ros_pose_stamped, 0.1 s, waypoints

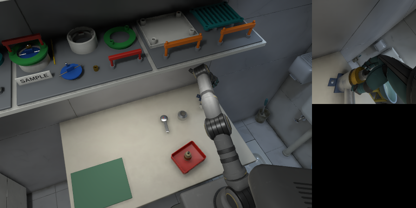R 628 -182 108, 0 1 -100, 21 -98 -1, 51, tips 14 6 105, 18 70 106, 3 70 106. Base. Camera -10 374 1053, 54 -21 -81, -34 -94 1
pose: {position: {x: 0.6279, y: -0.1820, z: 0.1082}, orientation: {x: -0.994, y: -0.105, z: 0.002, w: 0.003}}
gripper: {position: 0.0514}
thumb: {thumb_x: 0.0136, thumb_y: 0.0059, thumb_z: 0.1048}
index: {index_x: 0.0181, index_y: 0.0704, index_z: 0.1057}
middle: {middle_x: 0.0029, middle_y: 0.0695, middle_z: 0.1058}
base: {forward: 0.0000, left: 0.0000, turn_left: 0.000}

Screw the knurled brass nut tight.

pose: {position: {x: 0.6274, y: -0.1803, z: 0.1066}, orientation: {x: -0.893, y: -0.449, z: 0.001, w: 0.005}}
gripper: {position: 0.0540}
thumb: {thumb_x: 0.0126, thumb_y: 0.0053, thumb_z: 0.1047}
index: {index_x: 0.0176, index_y: 0.0732, index_z: 0.1056}
middle: {middle_x: 0.0030, middle_y: 0.0725, middle_z: 0.1057}
base: {forward: 0.0002, left: -0.0007, turn_left: 0.000}
